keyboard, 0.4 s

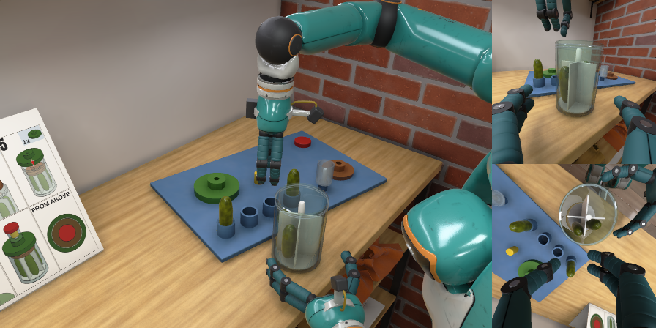R 50 423 671, -2 100 0, -10 -1 -99, 40, tips 0 -29 146, 12 28 147, -12 28 147. L 123 547 555, -22 3 98, 98 -1 22, 122, tips 0 70 145, 12 -69 147, -12 -69 147. Base. Camera 609, 1 53 85, 100 -2 0

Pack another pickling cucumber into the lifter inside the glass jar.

R> a65 f34 w17 e10 L> x1
